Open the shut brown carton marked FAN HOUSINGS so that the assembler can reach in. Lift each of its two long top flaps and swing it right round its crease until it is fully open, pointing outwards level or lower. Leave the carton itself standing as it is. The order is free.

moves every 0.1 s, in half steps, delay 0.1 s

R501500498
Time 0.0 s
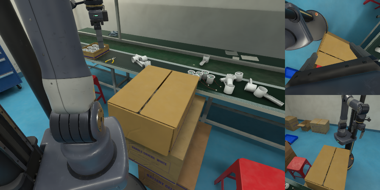C538 R455555412501600499475501597110e456484328

R505510491504496502500
R510526482508490507500
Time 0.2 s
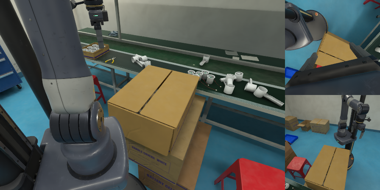C538 R455556412500600500474500597110e456484328

R515544472511482509500
R519560465515476510500
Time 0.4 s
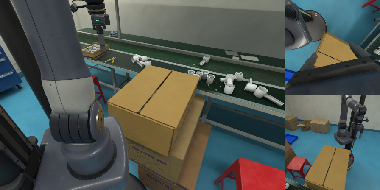C538 R456560409497600504468495595110e456483324

R523570458518472512500
R524570456519472515500
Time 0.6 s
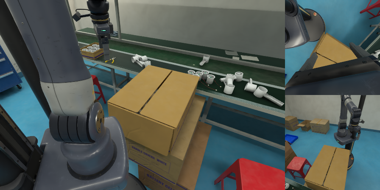C538 R459568405491599510459487590110e456483319

R524572456519470515500
R524572456520470513500
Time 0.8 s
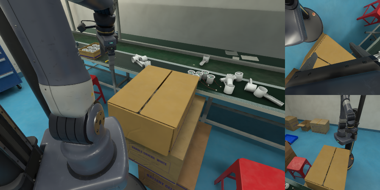C538 R461576400483597516450478584110e456483316

R524572456520472513500
R524574456520472513500
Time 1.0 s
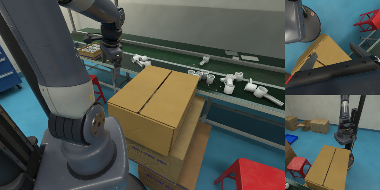C538 R464585395476595521443469576110e455483316

R524572456518470512500
R523572454518470512500
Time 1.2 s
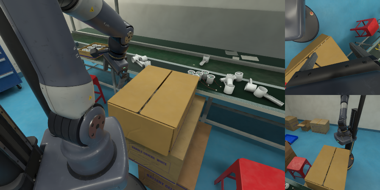C538 R466591392470592524438462569110e456483317

R522570455518470512500
R522570455518470512500
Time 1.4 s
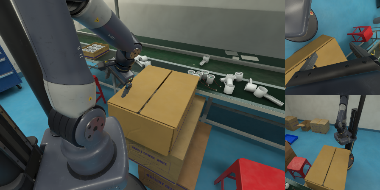C538 R468599387462589526434454559110e459483322

R521562461515474510500
R515548469512480507500
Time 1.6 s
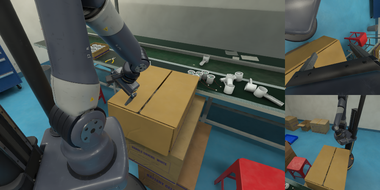C538 R471608382453584528430446546110e470486333

R509528480509486505500
R503510490
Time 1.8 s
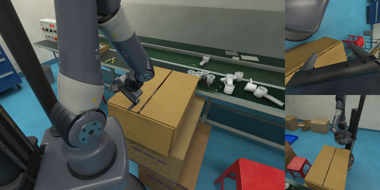C538 R472611379450582528429442540110e475487336

hold
hold
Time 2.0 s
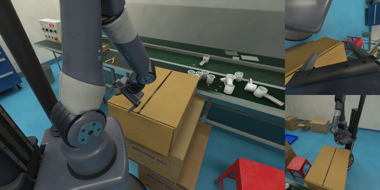C538 R472611379449581528429442540110e476487337

hold
R502502501
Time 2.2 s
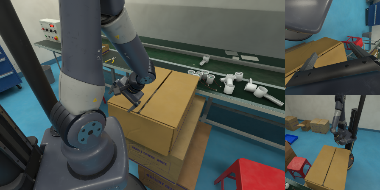C538 R472611379450582528429442540110e475487336

R504506502
R504510502
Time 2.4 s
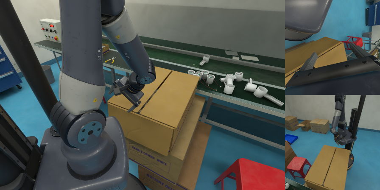C538 R472612380450582528429442540110e476488337

R504510502
R504508505
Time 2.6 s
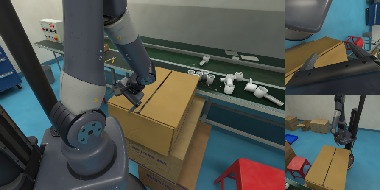C538 R473613380450582528429442540110e477488339

R504508505
R504510502
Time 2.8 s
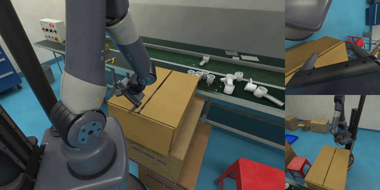C538 R473614381450582528429442540110e479489340

R504508502
R503508504
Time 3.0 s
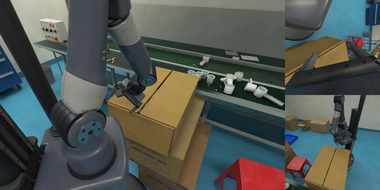C538 R473615381450582528429442540110e480490341

R503510504
R505510503
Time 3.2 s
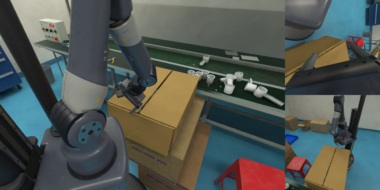C538 R474616382449582528429442540110e480490342

R504508502
R503508504
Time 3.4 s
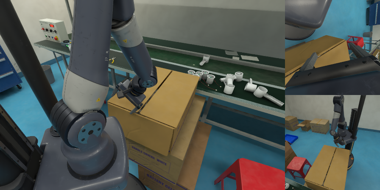C538 R474618382450582528429442540110e482491343

R503510504
R501510503
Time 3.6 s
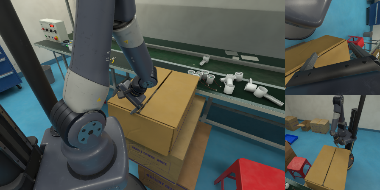C538 R474619383450582528429442540110e483492345

R501508503
R499498497
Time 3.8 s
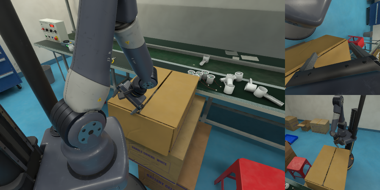C538 R475619383450582528428443540110e483492345

R498498499
hold
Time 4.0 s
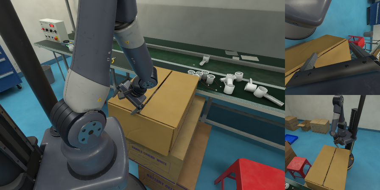C538 R475619383450582528428443540110e483492345

hold
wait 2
R500496500
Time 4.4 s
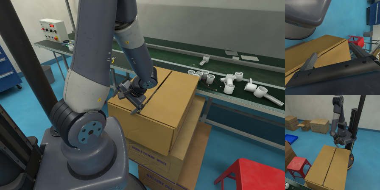C538 R475619383450582528429442540110e483492345

R501496503
R503496504
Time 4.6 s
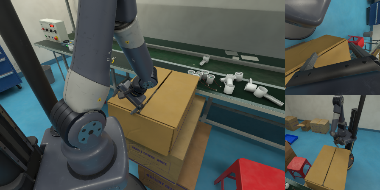C538 R475619383450582528429442540110e483492345

R504496505
R503488504
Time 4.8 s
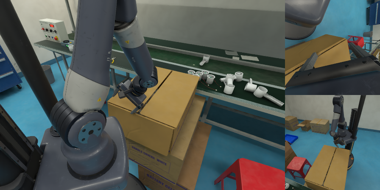C538 R475618384450582528429442540110e483492345

R503480504
R500468504
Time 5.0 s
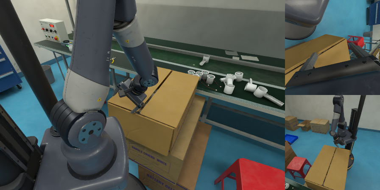C538 R475617384449582528429442540110e482491344

R500460504
R497462494
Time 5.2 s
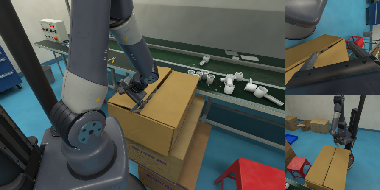C538 R475613384449582527429442541110e478489340

R500474484
R521514475
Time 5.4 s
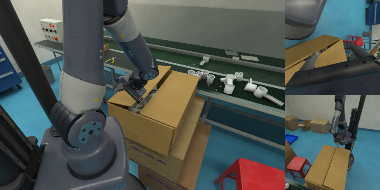C538 R475610383450582528429442540110e476487337

R541548472
R531540481
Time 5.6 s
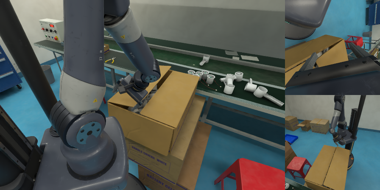C538 R479615380449582528429442540110e482490340

hold
R499500497
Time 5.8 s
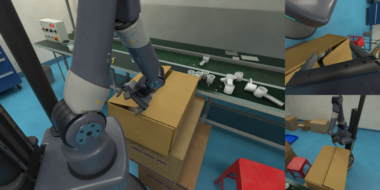C538 R480616379449581528429442540110e484491341

hold
R501500503
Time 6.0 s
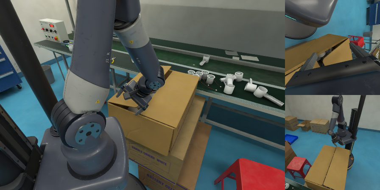C538 R480616379449582528429442540110e484491341

R507502520
R514504537498498499500
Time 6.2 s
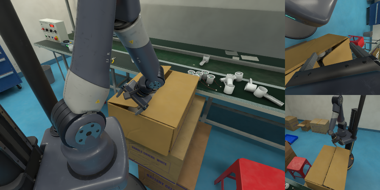C538 R481617381450582528429442540110e485491342

R515498547
R514488549
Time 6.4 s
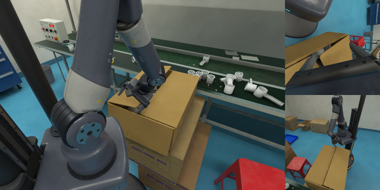C538 R483617386450582527428443540110e485492345

R506472538
R497458521
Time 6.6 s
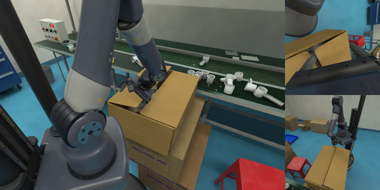C538 R484614391450582527428443540110e484492345

R489446512
R482440513
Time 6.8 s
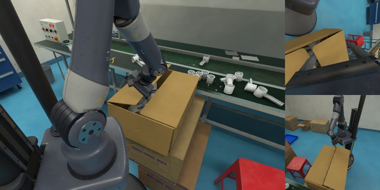C538 R483609392450582527428443540110e480490342

R470428518
R456422521
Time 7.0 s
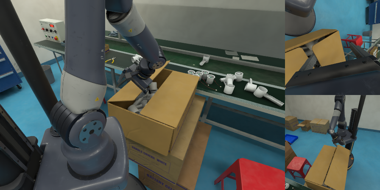C538 R480601394450583527428443540110e474487338

R443422528502500501500
R432426536
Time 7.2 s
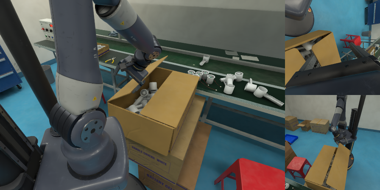C538 R474592398451583527428444540110e467485332

R426438539
R419450542
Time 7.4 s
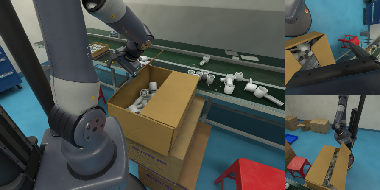C538 R466586402451583527428444540110e462484328

R413460546
R410472546
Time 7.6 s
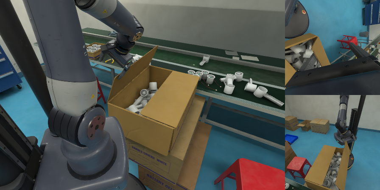C538 R456581407451583527427444540110e460484327

R408486550
R407500552
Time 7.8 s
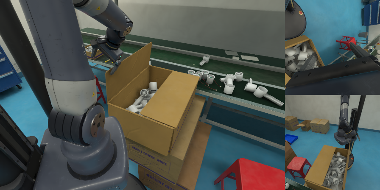C538 R446579413451583527427444540110e459484328

R411516549
R412532547
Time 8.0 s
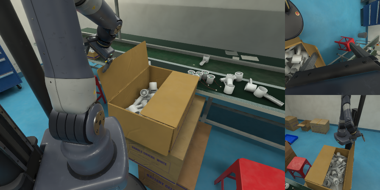C538 R436581418451583527428444540110e458484333

R418548546
R424560543
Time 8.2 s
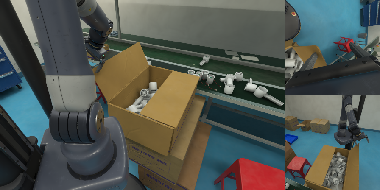C538 R429584422451583527428444540110e457485336

R435572535
R447582530
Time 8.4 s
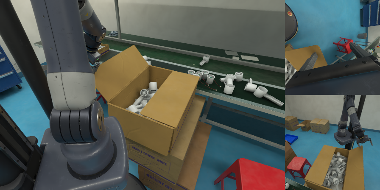C538 R419593427450583527428444540110e453489348

R459590525
R467600518
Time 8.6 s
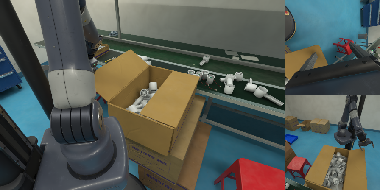C538 R413603430450582527428443540110e450492357

R483604511
R494602506
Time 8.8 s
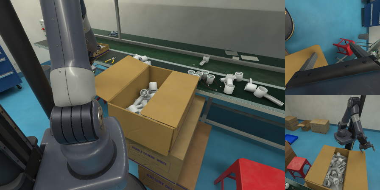C538 R410614432450582527428443539110e448498366

R503582499
R507560495
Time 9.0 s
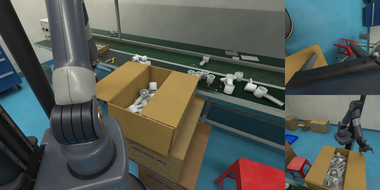C538 R410624432450582527428443539110e447503373

R507530495
hold
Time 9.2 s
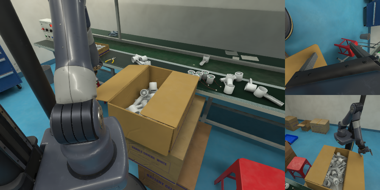C538 R411628432450582527428443539110e447505375

hold
hold
hold
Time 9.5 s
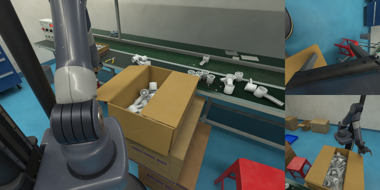C538 R411628432450582528428443539110e447505376

hold
R501498498
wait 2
R515480490497500494500
R531462481492500486500
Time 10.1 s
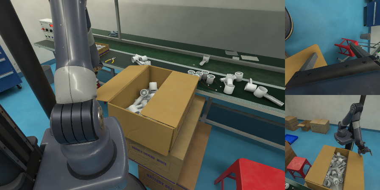C538 R411627432450583527428444540110e447503374

R549442470488500480500
R564434462485500473500
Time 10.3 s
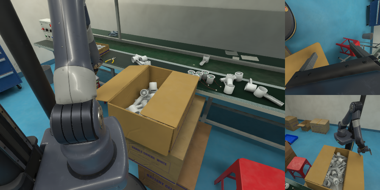C538 R416622429456586524424450541110e449498367

R577444456483500468500
R586462452480500466500
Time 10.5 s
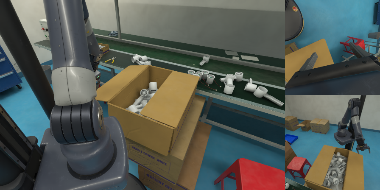C538 R423615425465592519419460544110e451494359

R593480448480500466500
R599494445480500466500
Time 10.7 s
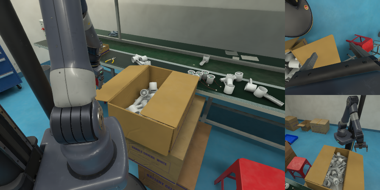C538 R433611420477597512415474546110e452491355

R603504442480500466500
R601508441482500467500
